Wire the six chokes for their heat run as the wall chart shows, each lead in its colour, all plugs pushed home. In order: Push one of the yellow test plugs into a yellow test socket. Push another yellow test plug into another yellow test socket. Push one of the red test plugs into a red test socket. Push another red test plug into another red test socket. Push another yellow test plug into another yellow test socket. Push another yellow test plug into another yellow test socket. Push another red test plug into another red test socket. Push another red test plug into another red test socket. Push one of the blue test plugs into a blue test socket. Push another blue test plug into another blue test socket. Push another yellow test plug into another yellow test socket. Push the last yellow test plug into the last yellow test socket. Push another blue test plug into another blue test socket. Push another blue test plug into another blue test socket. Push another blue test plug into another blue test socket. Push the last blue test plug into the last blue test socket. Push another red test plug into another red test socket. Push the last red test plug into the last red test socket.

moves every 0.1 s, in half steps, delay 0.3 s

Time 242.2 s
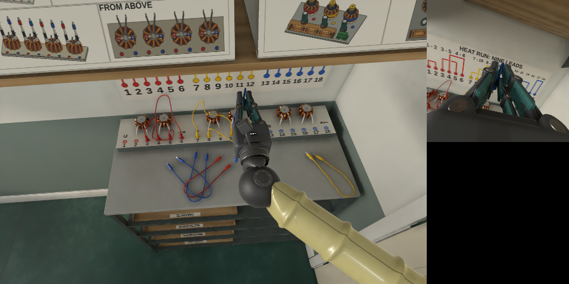C557 R516623363493500600600500507010e607630223

hold
hold
hold
hold
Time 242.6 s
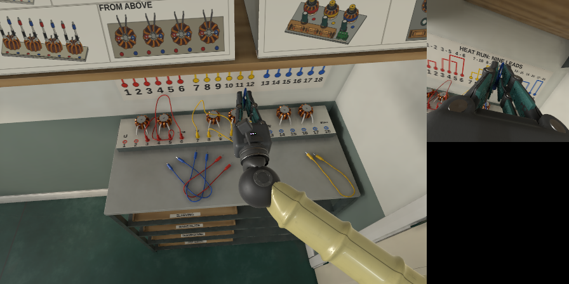C557 R516623363493500600600500507010e607630223

hold
hold
hold
hold
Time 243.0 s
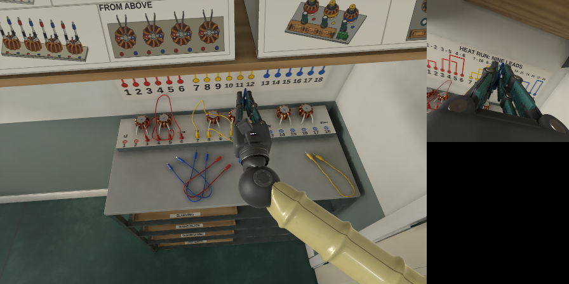C557 R516623363493500600600500507010e607630223

hold
hold
hold
hold
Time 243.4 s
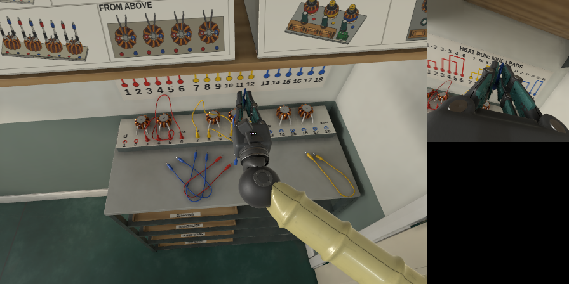C557 R516623363493500600600500507010e607630223

hold
hold
hold
hold
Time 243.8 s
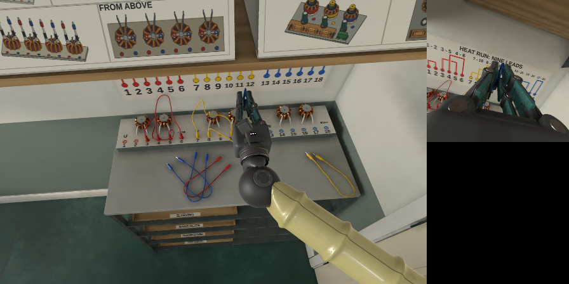C557 R516623363493500600600500507010e607630223

hold
hold
hold
hold
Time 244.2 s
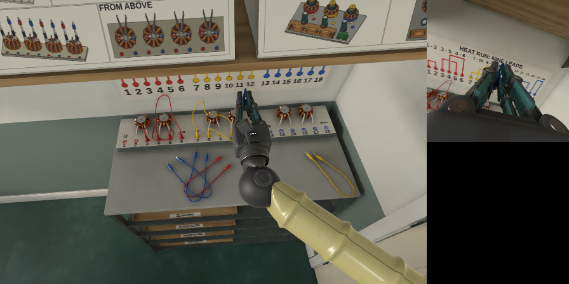C557 R516623363493500600600500507010e607630223

hold
hold
hold
hold
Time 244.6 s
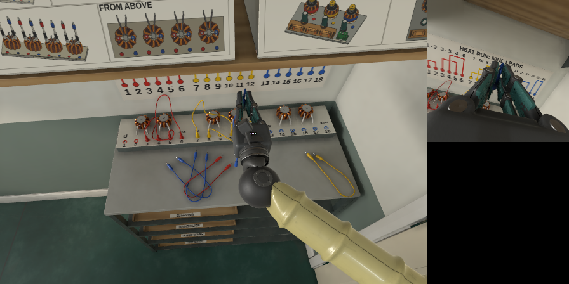C557 R516623363493500600600500507010e607630223

hold
hold
hold
hold
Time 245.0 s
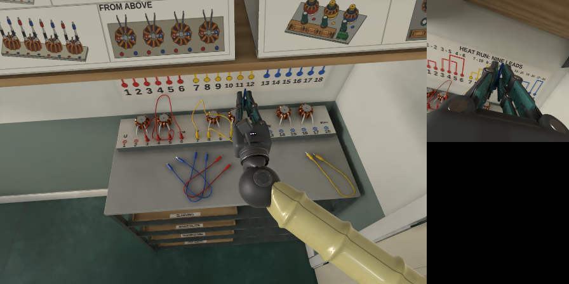C557 R516623363493500600600500507010e607630223

hold
hold
hold
hold
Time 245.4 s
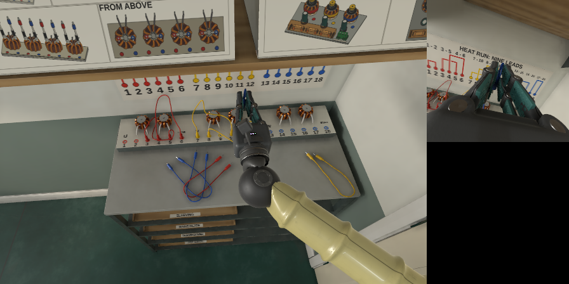C557 R516623363493500600600500507010e607630223

hold
hold
hold
hold
